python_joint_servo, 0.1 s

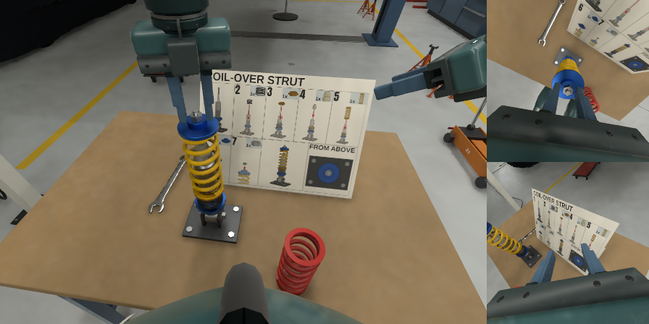R joints 47 62 -16 119 -95 78 4, 480 -247 331, 60 49 -63, 64 -77 0, 50. L joints 130 24 -111 97 -54 84 73, 422 74 319, -1 0 -100, 15 -99 0, 29. Torso joints 310. Base. Head 0 45. Camera 110 0 521, 71 0 -71, 0 -100 0
right.servo_j([0.820, 1.078, -0.283, 2.081, -1.661, 1.361, 0.061])
right.gripper.move(0.050)
left.servo_j([2.263, 0.415, -1.935, 1.691, -0.948, 1.469, 1.271])
left.gripper.move(0.029)
torso.move(0.310)
base.move(0.000, 0.000, 0.000)
head.move(0.002, 0.785)

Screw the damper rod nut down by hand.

left.servo_j([2.264, 0.415, -1.935, 1.691, -0.948, 1.469, 1.281])
